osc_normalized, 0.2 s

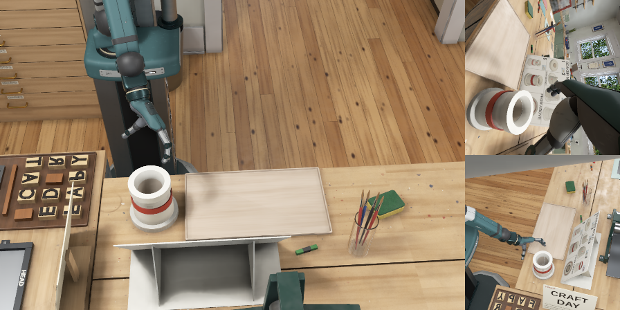R 524 108 233, 43 -35 -83, 62 78 0, 96, tips 15 -29 113, 21 122 113, 4 123 115. Camera 1578 282 1409, -66 4 -75, 6 100 0

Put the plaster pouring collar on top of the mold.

[-0.023, -0.005, 0.020, -0.006, 0.004, 0.005, -1.00, 0.000, 0.000, 0.000, 0.000, 0.000, 0.000, 0.000, 0.000, 0.000]
